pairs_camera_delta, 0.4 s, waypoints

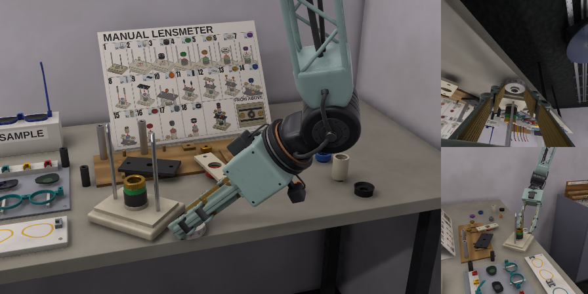R -54 129 948, -64 52 57, -42 39 -82, 56. Base. Camera 547, -1 -91 -42

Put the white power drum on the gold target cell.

position x=+28 y=-39 z=+35 rotation rx=-14.1 ry=+12.3 rz=-16.2 grip=-5 | base forward=+0 left=+0 turn_left=+0.0
